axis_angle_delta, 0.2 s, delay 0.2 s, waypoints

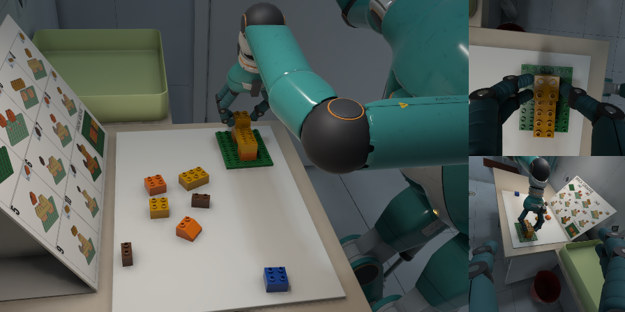R 291 -392 303, 57 73 -38, 81 -40 42, 126, tips 0 -75 146, 12 74 147, -12 74 147. L 420 -168 73, -1 -32 -95, -100 5 -1, 33, tips 0 25 145, 12 -25 147, -12 -25 147. Base. Camera 695 657 586, -25 -78 -58, -96 26 6

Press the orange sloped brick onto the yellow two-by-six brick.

right position: 0.0 0.0 0.0
left position: 0.1 0.1 0.9; rotation: 0.95 -0.31 0.03 0.4; gripper: 4.3; thumb: 0.0 0.6 0.0; index: 0.0 -0.4 0.0; middle: 0.0 -0.4 0.0
base: 0.0 0.0 0.0
